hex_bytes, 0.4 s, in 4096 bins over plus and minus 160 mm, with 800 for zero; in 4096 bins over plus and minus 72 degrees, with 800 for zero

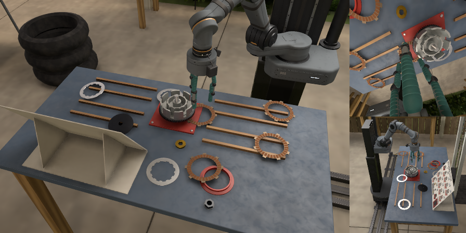R 77 753 851, -1 100 -2, -100 -1 -2, 67. Base. Camera 893, -1 70 71, 100 2 0

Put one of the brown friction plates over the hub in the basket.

A8944F9747FE7F57AAB01800800800
